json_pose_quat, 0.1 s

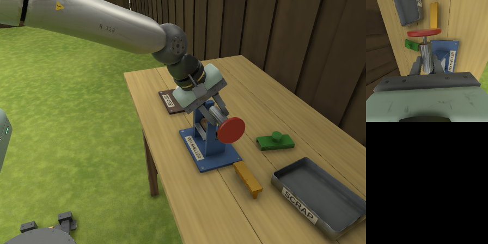R 705 -190 168, 52 -6 -85, -85 -3 -52, 28. Base. Camera 453 -666 544, 26 76 -60, 95 -33 -1
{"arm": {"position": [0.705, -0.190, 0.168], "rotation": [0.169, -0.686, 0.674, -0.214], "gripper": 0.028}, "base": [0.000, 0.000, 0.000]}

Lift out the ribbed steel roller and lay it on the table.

{"arm": {"position": [0.691, -0.237, 0.144], "rotation": [0.138, -0.692, 0.676, -0.215], "gripper": 0.000}}
